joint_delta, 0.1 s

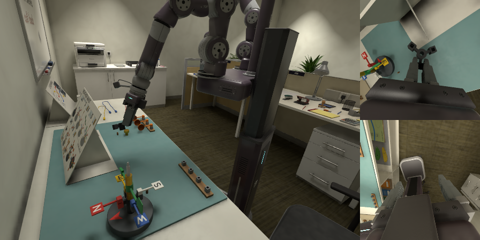R joints -4 -3 29 127 0 27 4, 305 -171 343, 0 0 -100, 0 -100 0, 94. L joints 56 -3 85 77 93 -7 58, 240 504 206, 9 36 -93, 49 -83 -27, 15. Torso joints 844. Base. Camera -360 903 528, 58 -72 -39, -76 -65 6

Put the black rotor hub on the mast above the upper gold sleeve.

R500499500501500499500500 L597443505540494492508485 B500500500
